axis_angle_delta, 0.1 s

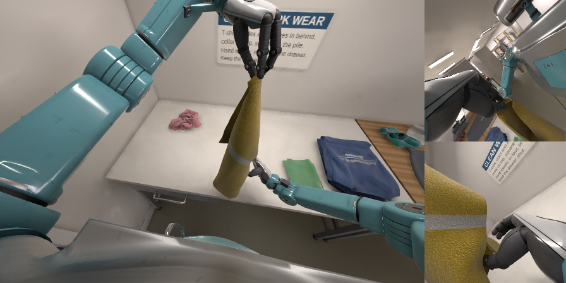R 424 -38 1011, -12 99 0, 99 12 0, 52, tips 15 13 124, 21 80 125, 4 80 125. L 413 -32 1403, -26 -33 -91, 56 71 -42, 0, tips 21 -35 125, 22 -50 126, 5 -45 124. Base. Head 10 50. Camera 100 13 1533, 63 11 -77, 18 -98 0

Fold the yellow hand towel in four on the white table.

right position: 0.1 0.1 0.0; gripper: 3.1; thumb: 0.0 1.2 0.0; index: 0.0 -1.2 0.0; middle: 0.0 -1.2 0.0
left position: 0.0 0.0 0.0; rotation: -0.13 0.22 -0.97 0.1; thumb: 0.0 -3.8 -1.9; index: -0.4 2.7 -1.4; middle: 0.0 1.1 -0.6
